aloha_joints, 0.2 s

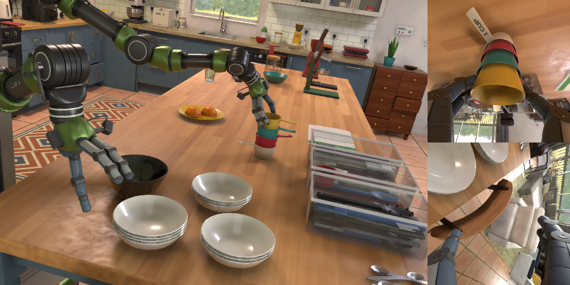R joints 12 49 68 0 -110 0, 818 -370 1110, 72 -14 -68, 66 -13 74, 126, tips 0 -75 146, 12 74 147, -12 74 147. L joints 13 59 40 -33 -59 -90, 881 437 1069, 55 -5 -83, 11 99 1, 70, tips 0 44 146, 12 -43 147, -12 -44 147. Torso joints 666. Camera 1229 -852 1471, -37 86 -37, 89 44 13
[0.232, 1.021, 0.697, -0.582, -1.025, -1.566, 0.56, 0.000, 0.044, 0.146, 0.012, -0.043, 0.147, -0.012, -0.044, 0.147, 0.204, 0.861, 1.186, 0.007, -1.911, -0.005, 1.00, 0.000, -0.075, 0.146, 0.012, 0.074, 0.147, -0.012, 0.074, 0.147, 0.666]

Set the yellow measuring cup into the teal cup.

[0.232, 1.019, 0.695, -0.584, -1.022, -1.563, 0.58, 0.000, 0.046, 0.146, 0.012, -0.045, 0.147, -0.012, -0.046, 0.147, 0.204, 0.861, 1.186, 0.007, -1.911, -0.005, 1.00, 0.000, -0.075, 0.146, 0.012, 0.074, 0.147, -0.012, 0.074, 0.147, 0.666]
